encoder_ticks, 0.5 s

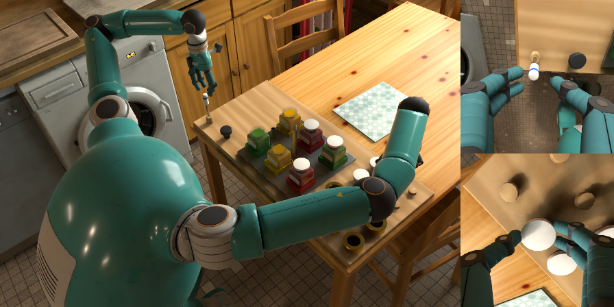R joints 111 56 -73 58 91 -89 -121, 670 -265 786, 0 0 -100, -85 53 0, 39, tips 0 -28 145, 12 28 147, -12 28 146. L joints 130 99 -81 122 -70 94 -38, 422 304 909, -1 1 -100, 0 -100 -1, 34, tips 0 26 145, 12 -25 147, -12 -25 147. Torso joints 321. Base. Camera -91 -668 1747, 35 60 -73, 79 -60 -11
3317,2684,1220,2709,3085,1030,677,39,0,-28,145,12,28,147,-12,28,146,3522,3176,1125,3439,1256,3112,1616,34,0,26,145,12,-25,147,-12,-25,147,321,0,0,2048

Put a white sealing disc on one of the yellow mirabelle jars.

3348,2713,1242,2812,3097,981,761,23,0,-17,142,12,18,145,-12,20,144,3522,3176,1125,3439,1256,3112,1616,34,0,26,145,12,-25,147,-12,-25,147,321,0,0,2048
